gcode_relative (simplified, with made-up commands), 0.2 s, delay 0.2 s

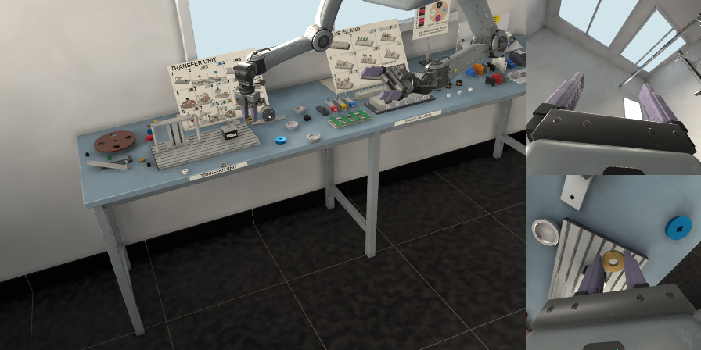R 485 -357 912, -1 -3 -100, -37 93 -2, 35. L 422 290 1241, 96 -6 28, 18 90 -40, 94. Base. Camera 1478 1294 1871, -44 -71 -55, -81 57 -9

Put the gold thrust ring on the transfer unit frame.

T1 G91 G1 X31.0 Y-14.2 Z19.3 A0.6 B-0.1 C1.4 S0.3
